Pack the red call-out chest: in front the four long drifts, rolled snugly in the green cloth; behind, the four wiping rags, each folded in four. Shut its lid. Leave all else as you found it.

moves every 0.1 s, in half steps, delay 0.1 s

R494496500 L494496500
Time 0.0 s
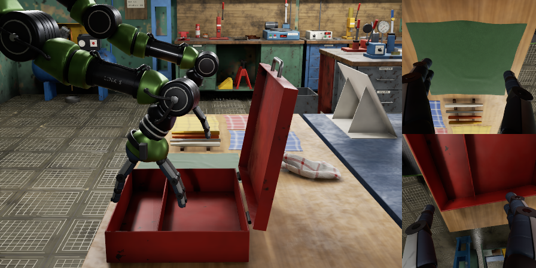C516 R470605488500600500599500490126t500425646i512574647m488574647e407519501 L485605621500600500401500510126t500575645i512426647m488426647e422516622

E505510
E516535
E529565
E538586
R496498502 E539586
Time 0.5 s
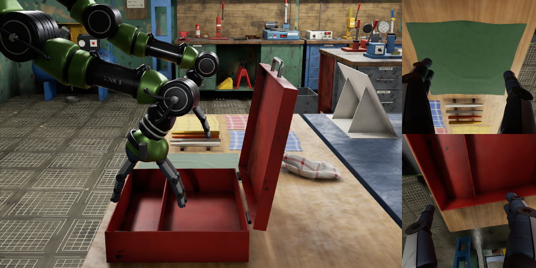C516 R470604488500600500599500490126t500425646i512574647m488574647e407519501 L485604621500600500401500510126t500575645i512426647m488426647e422516622

E529564
hold
hold
hold
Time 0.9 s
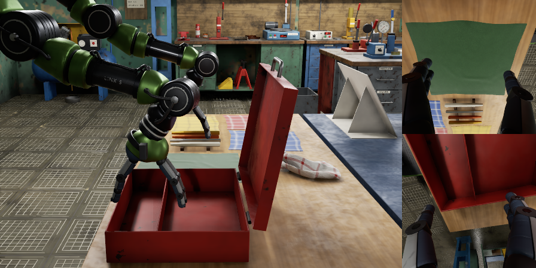C516 R470605488500600500599500490126t500425646i512574647m488574647e407518501 L485604621500600500401500510126t500575645i512426647m488426647e422516622

hold
hold
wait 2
B501504501
B502513502
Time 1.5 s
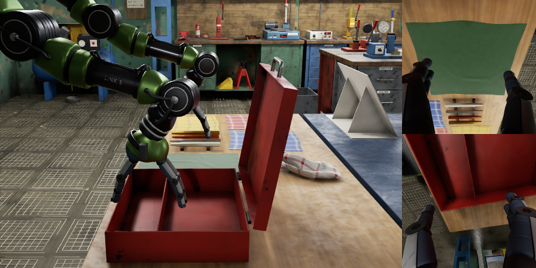C516 R470605488500600500599500490126t500425646i512574647m488574647e407518501 L485604621500600500401500510126t500575645i512426647m488426647e422516622

B504525504
B506536506
B507546509
B508554510
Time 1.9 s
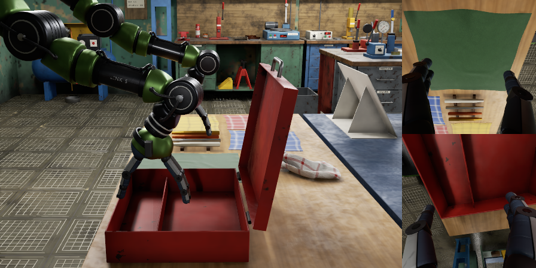C516 R473605497500600501600500491126t500425646i512574647m488574647e410518511 L486604630500600501400500509126t500575645i512426647m488426647e424516632

B509560511
B510563512
B510564512
B509562511
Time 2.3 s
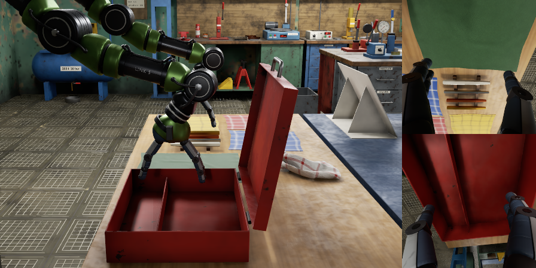C516 R482605527500600500600500494126t500425646i512574647m488574647e418518538 L491605661500600500400500506126t500575645i512426647m488426647e428516659

B509559511
B508553510
B507545508
B505534506
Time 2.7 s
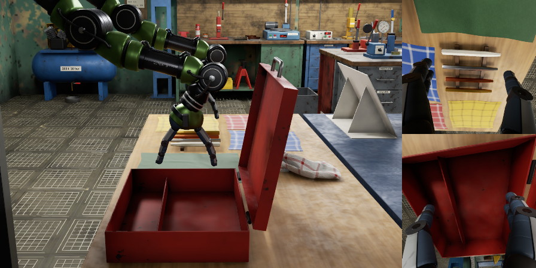C516 R489604557500600500600500497126t500425646i512574647m488574647e425519565 L494605690500600500400500503126t500575645i512426647m488426647e431516686

B504523505
R494498490 B502512503
hold
hold
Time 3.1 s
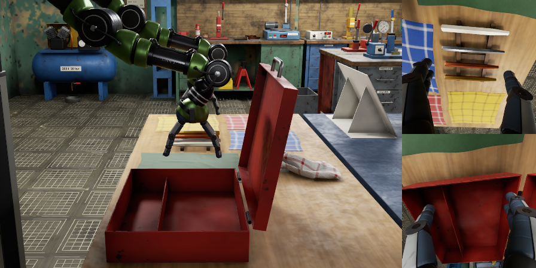C516 R492604570500600500600500499126t500425646i512574647m488574647e428518577 L495605704500600500400500501126t500575645i512426647m488426647e432516698

hold
hold
hold
R502496509501494496500t500501500i500499500m500499500 L500498502499504498500t500498500i500502500m500502500
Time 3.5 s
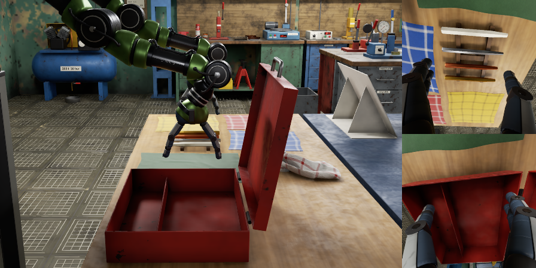C516 R492605568500600500600500499126t500425646i512574647m488574647e428518577 L495604702500600500400500501126t500575645i512426647m488426647e432516698

R507496512504486493500t500510500i500490500m500490500 L505496497499510496500t500490500i500510500m500510500
R515496514507476489500t500512500i500488500m500488500 L513494489498518493500t500488500i500512500m500512500
R520496518508468484500t500511499i500489499m500489499 L519492484498524491500t500489500i500511500m500511500
R522494518509464482500t500510499i500490499m500490499 L521490483497528489500t500489500i500511500m500511500
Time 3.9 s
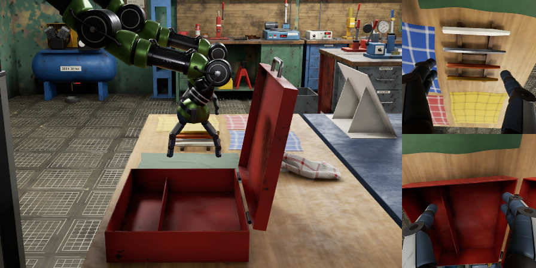C516 R494605571502600502600498505114t500433646i512565647m488565647e428519578 L496604703501600499400501506115t500567646i512435647m488435647e432516698

R519494521511462480500t500511500i500489500m500489500 L521490483497530489500t500489500i500511500m500511500
R517492523511460480500t500512500i500488500m500488500 L519488484497530489500t500489500i500511500m500511500
R514492524511460480500t500512500i500488500m500488500 L518488486497530489500t500489500i500511500m500511500
R511492521509460480500t500512500i500488500m500488500 L514488485497528489500t500489500i500511500m500511500
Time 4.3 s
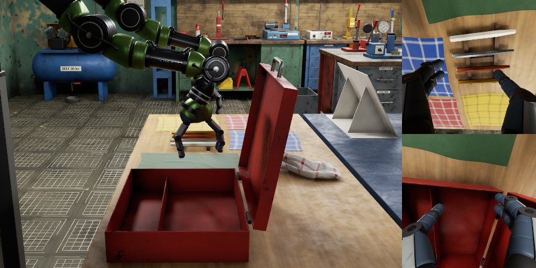C516 R498604574512599509596486525088t500446646i512552647m488552647e424523579 L501603699507600497403507521089t500554646i512448647m488448647e433515696

R510492519509460480500t500512500i500488500m500488500 L514488485497528489500t500489500i500511500m500511500
R506490518509460482500t500512500i500488500m500488500 L510488484497530489500t500489500i500511500m500511500
R502490517509460482500t500512500i500489500m500489500 L508488484499530489500t500489500i500512500m500512500
R497488518506458485500t500509498i500493499m500493499 L506486483500530492500t500488500i500512500m500512500
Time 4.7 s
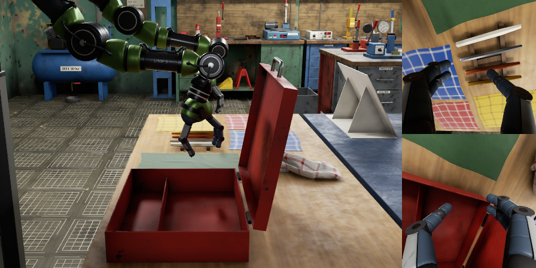C516 R500603577519596518586475544060t500461646i512538647m488538647e419528580 L504602697512599493408514536063t500540646i512461647m488461647e430518694

R494486517502458486500t500502500i500498500m500498500 L508484484500530492500t500495500i500504500m500504500
R489482518499456487500t500507499i500494499m500494499 L506484485501530494500t500490497i500508498m500508498
R485480517499456487500t500517496i500486498m500486498 L506484485501530494500t500496500i500504500m500504500
R481478518499456487500t500504500i500497500m500497500 L504482484501530494500t500491498i500507499m500507499
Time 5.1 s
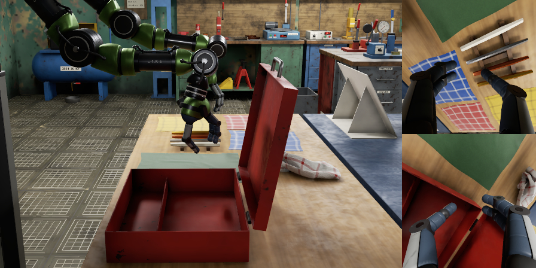C516 R500601580522594525571467562045t500469645i512531646m488531646e414533581 L506600694515598491416518552043t500530645i512470647m488470647e427521693

R479474517499456487500t500495501i500503501m500503501 L504482484501530494500t500481494i500515496m500515496
R476472514499458487500 L502482486501530496500t500497500i500503500m500503500
R475472510499458487500 L502480486501530496500t500506502i500497501m500497501
R475472508499456489500 L499480487501530496500
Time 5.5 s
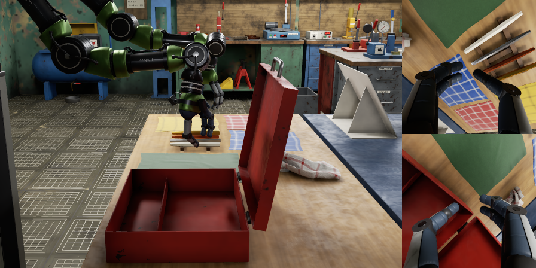C516 R497597583521593530551463578040t500471645i512528646m488528646e407537583 L507597692516598489427519565016t500515642i512482644m488482644e425524691

R474472506496456491500 L497480487503530497500i500496501m500496501
R470472505492456492500 L493480488504530499500
R465470501489456493500 L493478488504530499500
R459470500489456495500 L489478487506530500500
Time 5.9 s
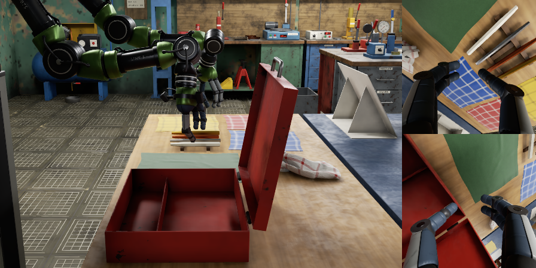C516 R493593584519592533529462588043t500470645i512530647m488530647e401541583 L507594690515598487439519577034t500526645i512475646m488475646e423526690

R453468498487458495500 L486478488506530501500
R449468497487458495500 L484476490506528501500
R447466497487458495500 L484476490506528501500
R445466496487456495500 L482476491506528501500
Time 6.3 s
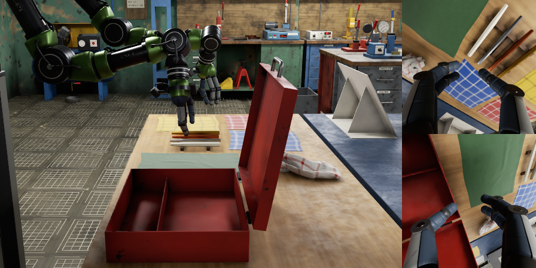C516 R486588584514594531505468595043t500470645i512530647m488530647e394545584 L506591688513598488452517586034t500526645i512475646m488475646e420528688

R444464494486456497500 L482476491506530501500
R442462493484458498500 L481474495508528502500
R440460491482460499500 L479474495507528504500
R439458489479460501500 L478472496509526504500
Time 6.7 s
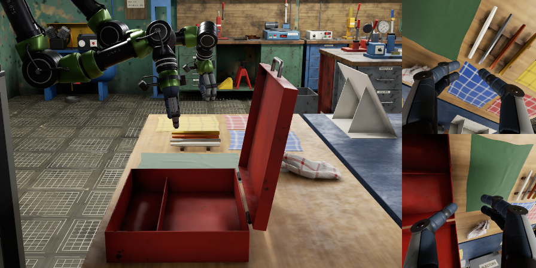C516 R478582583509596526481476595043t500470645i512530647m488530647e386548584 L503587686510599490467513593034t500526645i512475646m488475646e417531687

R436456486479460503500 L476472496509526506500
R433454481477460502500 L472472497511526507500
R430454476477462502500 L470472496511524507500
R426452473477462502500 L468470498509524506500
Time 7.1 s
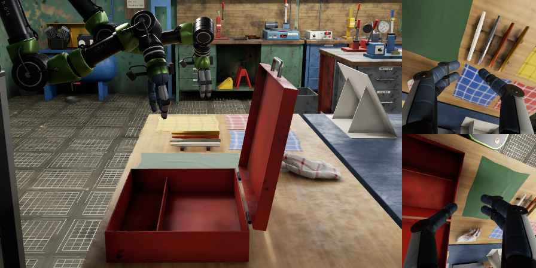C516 R468576581504599516461487591043t500470645i512530647m488530647e378550585 L500583686506600493481508598034t500526645i512475646m488475646e414533686

R427452471477462502500 L466470497509524506500
R434456475481468503500 L469474500509522506500
R448464478485474502500 L475478500507518506500
R466478487489484501500 L483486502
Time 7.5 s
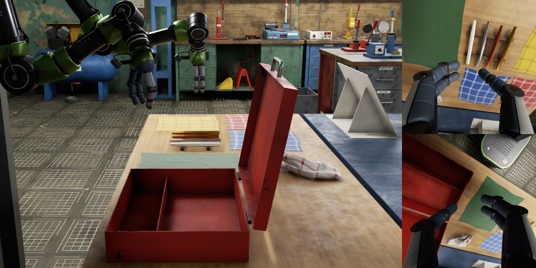C516 R456568576501600504442497582043t500470645i512530647m488530647e369552585 L495579685502600498494502600034t500526645i512475646m488475646e410536685

hold
hold
hold
R498498500
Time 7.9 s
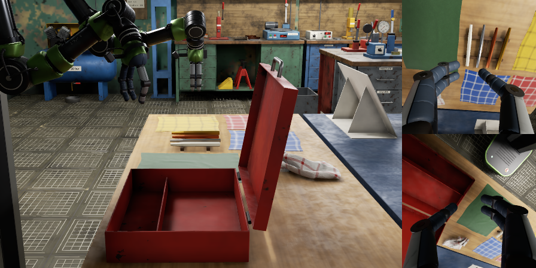C516 R452566574500600499437501578043t500470645i512530647m488530647e366552585 L493577686500600500499500600034t500526645i512475646m488475646e409536684

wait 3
R496498501 L496498499
R496498501 L496498499
hold
R496498499 L496498499
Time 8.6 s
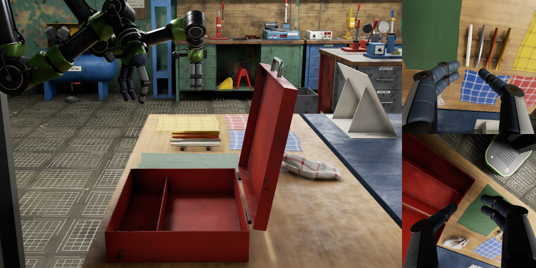C516 R452565574500600499437500578043t500470645i512530647m488530647e366552585 L492577686500600500498500600034t500526645i512475646m488475646e409536684

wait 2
R498502501 L498502501
R498510501e502512500 L498510501e502510500
R498524501e504526501 L498524501e502526500
R498540500e504544501 L498542501e502542500
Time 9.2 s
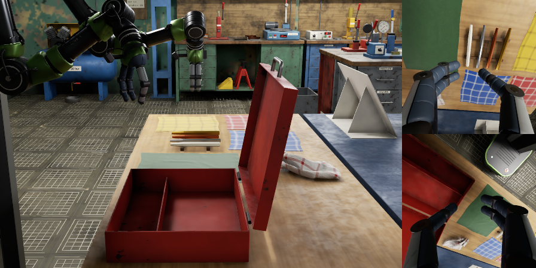C516 R452566574500600499437500578043t500470645i512530647m488530647e365552585 L492578685500600500498500600034t500526645i512475646m488475646e409537684

R498556500e500552500 L498556500e500552500
R498566500e496556499 L498566500e500556500
R498564501e498556500 L498564500e500556500
R498560501e500556500 L498558500e500556500
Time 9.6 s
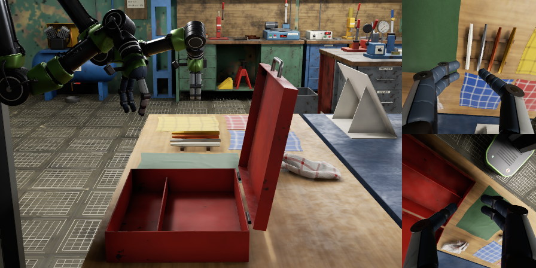C516 R452575574500600499437500578043t500470645i512530647m488530647e365560585 L492587685500600500498500600034t500526645i512475646m488475646e409544684

R498554501e502556500 L498554501e502556500
R498554501e502556500 L498554501e502556500
R498554500e504556501 L498554501e502556500
R498556500e502556500 L498556500e502556500
